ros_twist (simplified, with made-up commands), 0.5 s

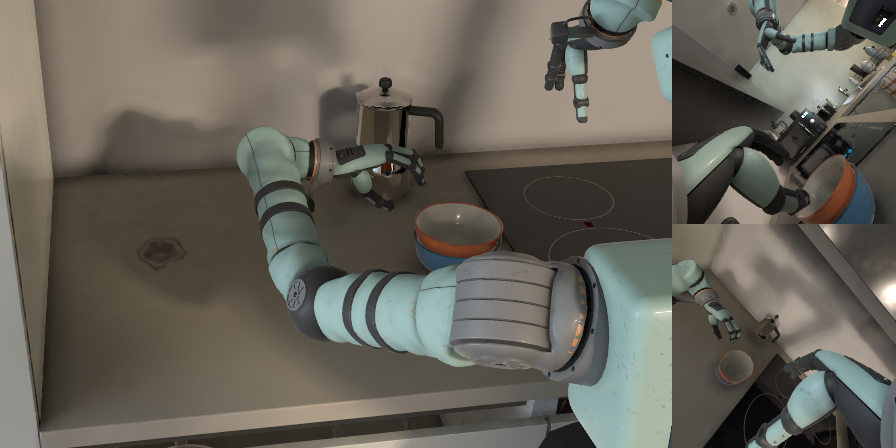R 401 53 1262, -1 0 -100, 100 0 -1, 81, tips 13 -10 103, 18 89 104, 3 90 105. L 561 210 1056, 1 -69 -73, 1 73 -69, 44, tips 13 -11 104, 17 -68 105, 3 -68 105. Camera -795 590 1820, 84 -18 -50, -19 -98 3

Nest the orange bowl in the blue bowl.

right_twist: {linear: {x: 0.000, y: 0.000, z: 0.000}, angular: {x: 0.00, y: 0.00, z: 0.00}}
right_gripper: {position: 0.081}
right_thumb: {thumb_x: 0.000, thumb_y: 0.000, thumb_z: 0.000}
right_index: {index_x: 0.000, index_y: 0.000, index_z: 0.000}
right_middle: {middle_x: 0.000, middle_y: 0.000, middle_z: 0.000}
left_twist: {linear: {x: -0.001, y: 0.020, z: 0.093}, angular: {x: 0.19, y: 0.01, z: 0.00}}
left_gripper: {position: 0.044}
left_thumb: {thumb_x: 0.000, thumb_y: 0.000, thumb_z: 0.000}
left_index: {index_x: 0.000, index_y: 0.000, index_z: 0.000}
left_middle: {middle_x: 0.000, middle_y: 0.000, middle_z: 0.000}
